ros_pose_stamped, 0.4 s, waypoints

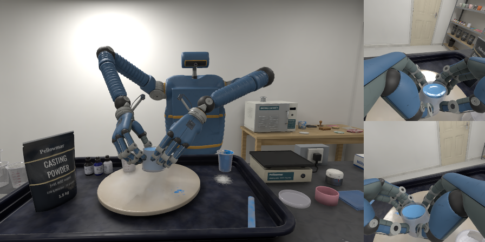R 738 -285 159, 18 62 -76, 93 -35 -6, 48, tips 27 40 197, 37 117 200, 7 111 198, -22 108 194. L 755 -221 159, -15 -62 -77, -98 16 6, 50, tips 27 -38 198, 37 -117 200, 7 -112 199, -22 -109 193. Camera 1577 -138 452, -98 2 -18, 2 100 -1
right_pose: {position: {x: 0.7381, y: -0.2851, z: 0.1595}, orientation: {x: -0.778, y: -0.526, z: -0.265, w: 0.218}}
right_gripper: {position: 0.0482}
right_thumb: {thumb_x: 0.0268, thumb_y: 0.0401, thumb_z: 0.1974}
right_index: {index_x: 0.0367, index_y: 0.1173, index_z: 0.2000}
right_middle: {middle_x: 0.0072, middle_y: 0.1112, middle_z: 0.1983}
right_ring: {ring_x: -0.0216, ring_y: 0.1084, ring_z: 0.1936}
left_pose: {position: {x: 0.7551, y: -0.2215, z: 0.1589}, orientation: {x: 0.615, y: -0.711, z: 0.200, w: 0.277}}
left_gripper: {position: 0.0505}
left_thumb: {thumb_x: 0.0270, thumb_y: -0.0383, thumb_z: 0.1977}
left_index: {index_x: 0.0373, index_y: -0.1173, index_z: 0.2000}
left_middle: {middle_x: 0.0073, middle_y: -0.1120, middle_z: 0.1988}
left_ring: {ring_x: -0.0215, ring_y: -0.1088, ring_z: 0.1935}

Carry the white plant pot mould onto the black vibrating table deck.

right_pose: {position: {x: 0.7260, y: -0.1889, z: 0.2065}, orientation: {x: -0.761, y: -0.551, z: -0.259, w: 0.225}}
right_gripper: {position: 0.0333}
right_thumb: {thumb_x: 0.0282, thumb_y: 0.0551, thumb_z: 0.1946}
right_index: {index_x: 0.0367, index_y: 0.1041, index_z: 0.1978}
right_middle: {middle_x: 0.0074, middle_y: 0.1096, middle_z: 0.1980}
right_ring: {ring_x: -0.0217, ring_y: 0.1091, ring_z: 0.1937}
left_pose: {position: {x: 0.7399, y: -0.1205, z: 0.2063}, orientation: {x: 0.633, y: -0.695, z: 0.207, w: 0.271}}
left_gripper: {position: 0.0356}
left_thumb: {thumb_x: 0.0279, thumb_y: -0.0553, thumb_z: 0.1942}
left_index: {index_x: 0.0370, index_y: -0.1029, index_z: 0.1972}
left_middle: {middle_x: 0.0074, middle_y: -0.1086, middle_z: 0.1978}
left_ring: {ring_x: -0.0216, ring_y: -0.1092, ring_z: 0.1936}
